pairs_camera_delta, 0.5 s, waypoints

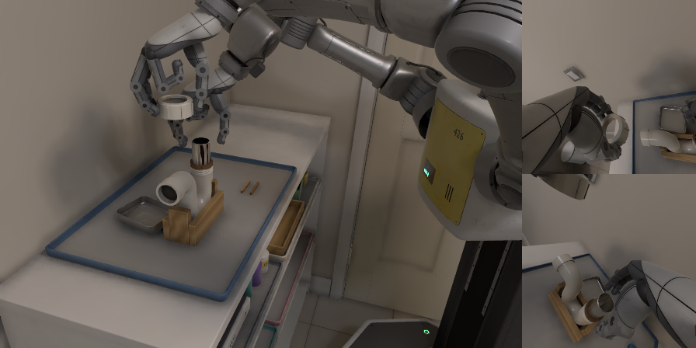R -121 -73 884, -4 89 46, -100 1 -10, 60, tips 12 12 134, 26 89 136, 6 89 135, -11 43 71. L -136 -111 677, -4 89 46, 97 -8 24, 50, tips 13 -17 134, 26 -84 135, 7 -82 135, -11 -47 60. Camera 539, 4 -89 -46

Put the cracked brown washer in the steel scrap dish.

R: position x=-4 y=+43 z=+22 rotation rx=-0.1 ry=+0.0 rz=+0.0 grip=-21 thumb thumb_x=+2 thumb_y=+10 thumb_z=+0 index index_x=+0 index_y=-10 index_z=+0 middle middle_x=+0 middle_y=-10 middle_z=+0 ring ring_x=+0 ring_y=+0 ring_z=+1 | L: position x=+0 y=+0 z=+1 grip=-14 thumb thumb_x=+0 thumb_y=-21 thumb_z=-4 index index_x=-2 index_y=+13 index_z=-2 middle middle_x=+0 middle_y=+8 middle_z=-2 ring ring_x=+0 ring_y=+0 ring_z=+0
